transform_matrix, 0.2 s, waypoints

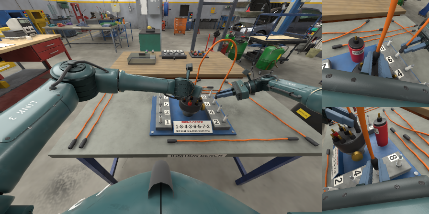R 595 -323 111, 21 85 -48, 97 -23 1, 15. L 581 -169 157, 72 -49 -49, -57 -82 -1, 15. Base. Head 0 43. Camera 106 3 465, 74 0 -68, 0 -100 0
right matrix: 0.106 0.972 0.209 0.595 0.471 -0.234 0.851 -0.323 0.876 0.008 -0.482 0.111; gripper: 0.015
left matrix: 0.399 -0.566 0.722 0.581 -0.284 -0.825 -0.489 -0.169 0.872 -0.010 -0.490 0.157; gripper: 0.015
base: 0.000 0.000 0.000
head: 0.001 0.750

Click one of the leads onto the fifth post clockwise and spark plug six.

right matrix: 0.129 0.972 0.195 0.596 0.502 -0.234 0.833 -0.323 0.855 -0.009 -0.518 0.087; gripper: 0.000
left matrix: 0.438 -0.568 0.697 0.582 -0.306 -0.823 -0.478 -0.171 0.845 -0.004 -0.535 0.135; gripper: 0.000
head: -0.001 0.750
